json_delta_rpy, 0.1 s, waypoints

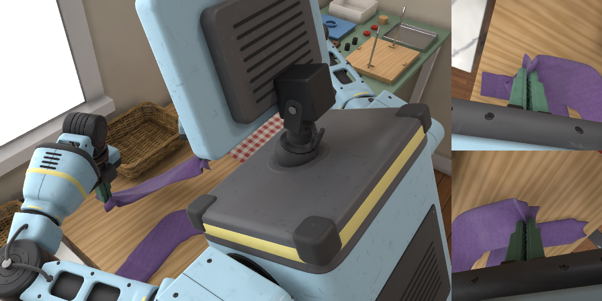R 458 -140 940, -1 0 -100, -71 -70 0, 3. L 544 119 940, 1 0 -100, 18 -98 0, 4. Base. Camera -99 432 1687, 47 -56 -68, -77 -64 0

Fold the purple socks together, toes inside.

{"right": {"position": {"x": -22.4, "y": 0.0, "z": -3.2}, "rotation": {"roll": -0.1, "pitch": 0.2, "yaw": 1.6}, "grip": 0.01}, "left": {"position": {"x": -19.1, "y": -0.3, "z": -3.3}, "rotation": {"roll": -0.4, "pitch": 0.2, "yaw": 1.4}}, "base": {"forward": 0.1, "left": 0.2, "turn_left": 0.0}}
